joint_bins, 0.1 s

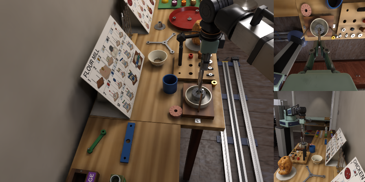R joints 22 97 75 58 0 -97 -53, 596 -224 231, 1 0 -100, 51 -86 0, 7. Torso joints 695. Camera 377 333 779, 48 -44 -76, -76 -64 -11

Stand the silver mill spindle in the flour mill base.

128 128 128 128 128 128 128 0 128
